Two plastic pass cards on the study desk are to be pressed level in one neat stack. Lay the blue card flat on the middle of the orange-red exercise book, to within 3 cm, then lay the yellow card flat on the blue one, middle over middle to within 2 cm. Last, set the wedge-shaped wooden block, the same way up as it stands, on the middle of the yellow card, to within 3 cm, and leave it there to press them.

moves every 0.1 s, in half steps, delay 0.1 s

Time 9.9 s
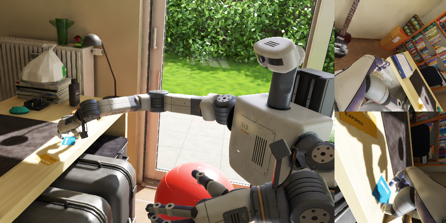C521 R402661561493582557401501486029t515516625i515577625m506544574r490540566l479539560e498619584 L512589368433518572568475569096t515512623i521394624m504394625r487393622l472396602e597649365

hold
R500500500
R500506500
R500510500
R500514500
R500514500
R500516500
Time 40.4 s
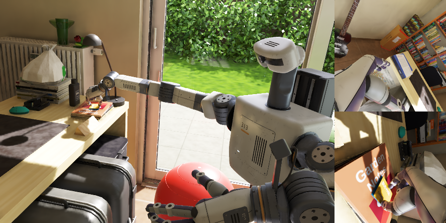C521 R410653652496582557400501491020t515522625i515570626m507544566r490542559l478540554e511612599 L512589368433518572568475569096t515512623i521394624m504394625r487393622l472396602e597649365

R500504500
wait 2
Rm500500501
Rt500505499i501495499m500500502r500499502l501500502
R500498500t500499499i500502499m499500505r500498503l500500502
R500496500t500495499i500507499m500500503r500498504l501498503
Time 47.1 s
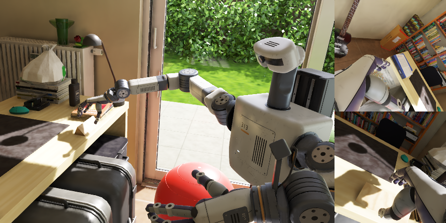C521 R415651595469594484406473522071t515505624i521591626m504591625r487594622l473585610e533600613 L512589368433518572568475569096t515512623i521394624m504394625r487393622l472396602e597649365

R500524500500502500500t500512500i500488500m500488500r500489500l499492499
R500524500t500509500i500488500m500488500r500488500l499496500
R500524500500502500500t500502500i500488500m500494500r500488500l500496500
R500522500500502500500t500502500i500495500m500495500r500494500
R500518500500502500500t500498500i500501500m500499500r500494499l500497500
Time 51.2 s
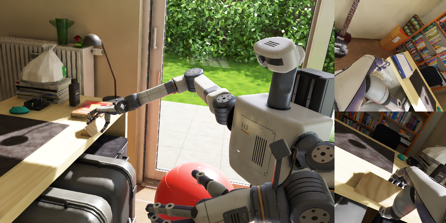C521 R424660595458590488411461523062t515508624i521585625m504585626r487586622l473585610e541600616 L512589368433518572568475569096t515512623i521394624m504394625r487393622l472396602e597649365

Rl499504499
Rt500506500i500494500m500495499r500495500l499500499
hold
Rt500506500i500495500m500495500r500495500l500498499
Rt500504500i500495500m500496500r500495500l500497500
Rt500504500i500495500m500496500r500495500l500495500
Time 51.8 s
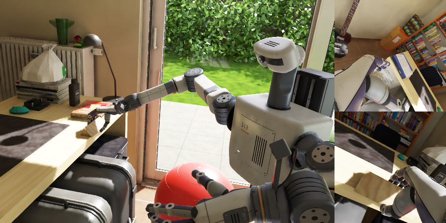C521 R424660595458590488411461523051t515513624i521579625m504580625r487580622l472585609e541600616 L512589368433518572568475569096t515512623i521394624m504394625r487393622l472396602e597649365

Rt500499500i500499500m500495500r500495500l500495500
Ri500501500m500495500r500495500l500496500
Rt500503500i500498500m500499500r500499500l500494500
Rt500512499i499494499m500499499r501498500
Rt501520497i499490499m500497499r501497499
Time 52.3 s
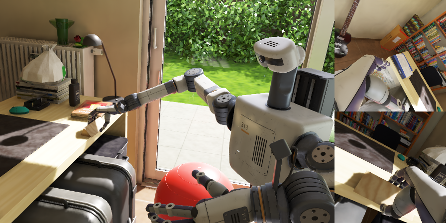C521 R424660595458590488411461523046t515516624i521577625m504577625r487576622l473575609e541599616 L512589368433518572568475569096t515512623i521394624m504394625r487393622l472396602e597649365

R500502500t501520497i499490499m500496499
Rt501519496i500489498m500494499l500497500
Rt501519496i500488498
Rt501520496m500493499l500499500
Rm500494499l500499500
hold
R500496500
R500488500
R500474500
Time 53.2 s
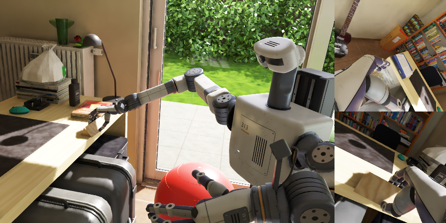C521 R424660595458590488411461523041t516519624i521575625m504575625r488575621l472574609e541599616 L512589368433518572568475569096t515512623i521394624m504394625r487393622l472396602e597649365

R500460502
R498444506500502500500
R497434514500504500500
R492440538500508498500
R485452565498512498500
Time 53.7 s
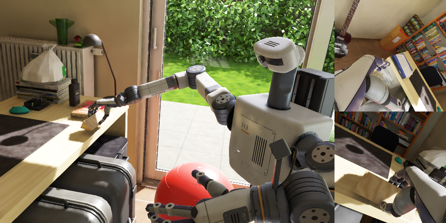C521 R423650597458590488411461524041t516518624i521575625m504575625r488575621l473574609e543595616 L512589368433518572568475569096t515512623i521394624m504394625r487393622l472396602e597649365

R480472583498512498500
R479486591500512500500
R477496593500514500500
R477498595500514498500
R477498593500512498500
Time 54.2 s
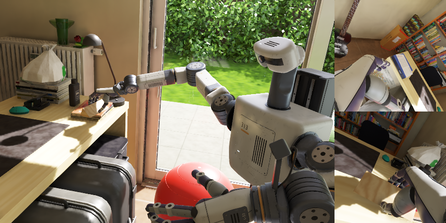C521 R418643619458590492414463535041t516518624i521575625m504575625r488575621l473574609e540593614 L512589368433518572568475569096t515512623i521394624m504394625r487393622l472396602e597649365

R479498597500512498500
R479500595500514500500
R479500593500514500500
R479500587500514498500
R482504577500512498500
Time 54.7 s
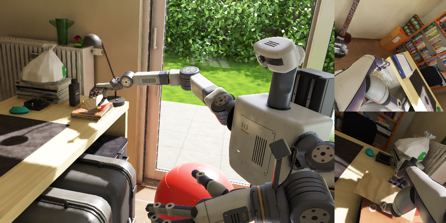C521 R414643640459591495417465543041t516518624i521575625m504575625r488575621l473574609e534598613 L512589368433518572568475569096t515512623i521394624m504394625r487393622l472396602e597649365

R489518553500512498500
R494532530500510500500
R497530512502506500500
R500522504
Rt500521495r500499500l501499500
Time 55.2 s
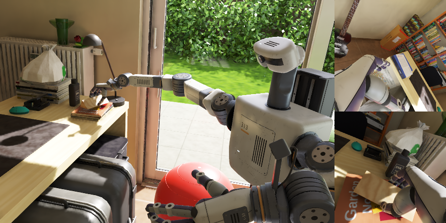C521 R411648652460591498421466551041t516518624i521575625m504575625r488575621l473574609e526605609 L512589368433518572568475569096t515512623i521394624m504394625r487393622l472396602e597649365

R502502500
hold
R500500500
hold
R500502500m501495499l499500500
R500504500
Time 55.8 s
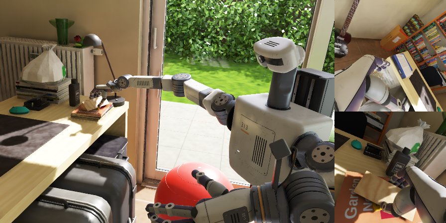C521 R411650652460592499421466551041t516518624i521575625m504575625r488575621l473574609e526605609 L512589368433518572568475569096t515512623i521394624m504394625r487393622l472396602e597649365

R502506500
R502508500
R502510500
R500510500
R500500500
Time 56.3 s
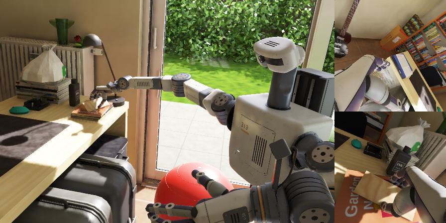C521 R412651652459591499421466551041t516519624i521575625m504575625r488575621l472574609e525605609 L513589368433518572568475569096t515512623i521394624m504394625r487393622l472396602e597649365

hold
hold
hold
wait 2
R500498500500498500500t501518496i500490498m500495499l501499500
Rt500508499i500495500m500498500r500499500
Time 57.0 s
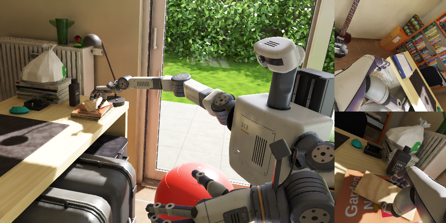C521 R411651652460592498421466550041t516519624i521575625m504575625r488575621l473574609e525605609 L512589368433518572568475569096t515512623i521394624m504394625r487393622l472396602e597649365

R500496500t500499500i500501500m500501500r500501500l500501500
R500494498t500497500i500503500m500503500r500503500l499503500
R500492500t500496500i500505500m500505500r500505500l499505500
R500490500t500489500i500511500m500511500r500511500l500511500
R500484500t500491500i500509500m500508500r500509500
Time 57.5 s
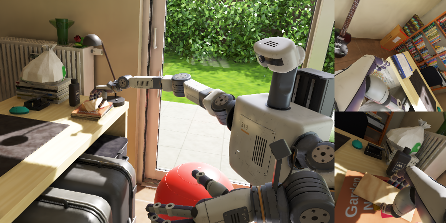C521 R411650652460592498420466550053t516513624i521581626m504581625r488581622l472581610e526605609 L512589368433518572568475569096t515512623i521394624m504394625r487393622l472396602e597649365

R500472500
R502452498
R506434496l500501500
R523426481
R542432466l500501500
